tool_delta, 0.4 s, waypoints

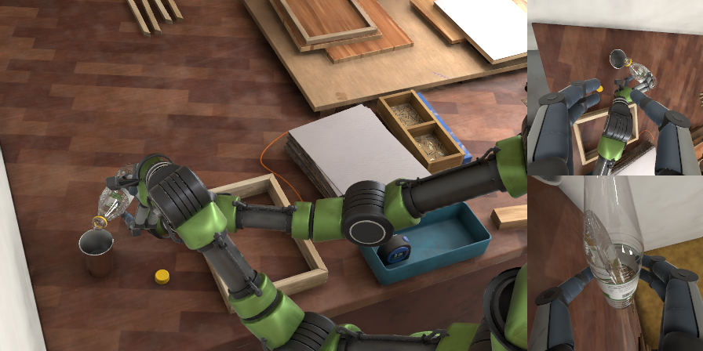R -250 1243 1097, -82 9 57, 5 -97 23, 54, tips 0 -34 145, 12 36 146, -12 38 146. L -177 1032 892, -38 88 28, -16 -36 92, 42, tips 0 30 145, 12 -29 147, -12 -29 147. Camera 1344, 4 72 69, 100 -6 0

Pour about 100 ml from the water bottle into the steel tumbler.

R499502499500500500485t500529491i500474494m500476495 L500500500500500500499t500500500i500500500m500500500
